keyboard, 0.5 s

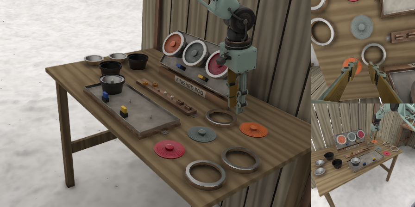R 338 585 1145, 15 99 5, -34 0 94, 43. Base. Camera 679, 2 46 89, 100 -5 0

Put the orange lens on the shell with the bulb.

> d64 f25 s30 e3 l1
